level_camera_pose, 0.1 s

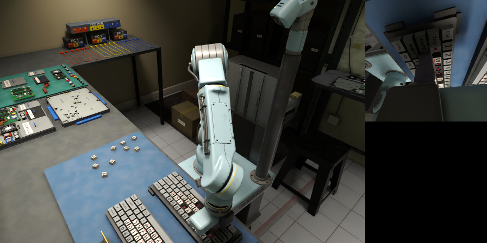R 91 605 389, 0 100 0, -79 0 -62, 0. Camera 1508, 0 56 83, 100 -1 0
R523651347500600500421500438000

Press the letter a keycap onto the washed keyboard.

R523651347500600501421500438000
